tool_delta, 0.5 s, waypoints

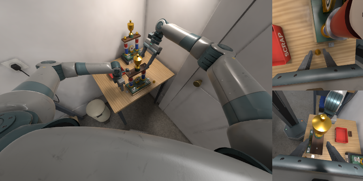R 52 498 526, -43 85 -31, -58 1 82, 80. L -140 716 449, 0 100 0, 58 0 -81, 47. Base. Camera 729, 0 86 51, 100 0 0

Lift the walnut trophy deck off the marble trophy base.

R524501553500500500500 L501501499500500500500 B500500500
